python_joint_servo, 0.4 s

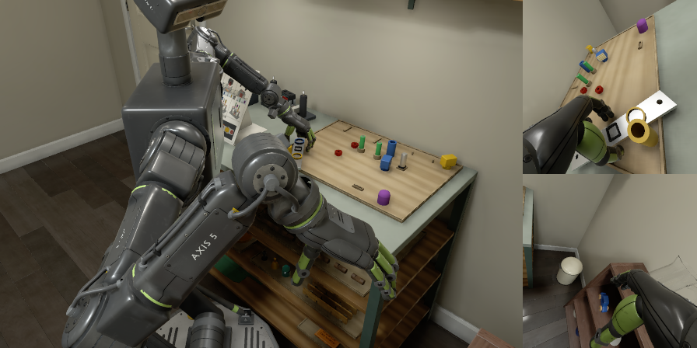R joints -34 76 79 119 90 -99 15, 314 -462 358, 0 0 -100, 100 0 0, 96, tips 15 -12 123, 21 106 124, 4 106 125, -13 107 122, -28 104 102. L joints 71 101 -109 109 75 -17 6, 332 479 36, 0 0 -100, -99 15 0, 54, tips 15 -12 124, 23 -81 126, 6 -81 125, -10 -40 66, -21 -39 60. Torso joints 440. Base. Camera 213 -867 801, -1 84 -55, 100 1 -1
right.servo_j([-0.598, 1.318, 1.383, 2.073, 1.563, -1.723, 0.257])
right.gripper.move(0.096)
right.move_thumb(0.015, -0.012, 0.123)
right.move_index(0.021, 0.106, 0.124)
right.move_middle(0.004, 0.106, 0.125)
right.move_ring(-0.013, 0.107, 0.122)
right.move_little(-0.028, 0.104, 0.102)
left.servo_j([1.239, 1.766, -1.896, 1.910, 1.311, -0.293, 0.111])
left.gripper.move(0.054)
left.move_thumb(0.015, -0.012, 0.124)
left.move_index(0.023, -0.081, 0.126)
left.move_middle(0.006, -0.081, 0.125)
left.move_ring(-0.010, -0.040, 0.066)
left.move_little(-0.021, -0.039, 0.060)
torso.move(0.440)
base.move(0.000, 0.000, 0.000)

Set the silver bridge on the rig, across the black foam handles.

left.servo_j([1.231, 1.747, -1.918, 1.893, 1.272, -0.263, 0.147])
left.gripper.move(0.041)
left.move_thumb(0.015, -0.020, 0.124)
left.move_index(0.023, -0.075, 0.125)
left.move_middle(0.006, -0.074, 0.125)
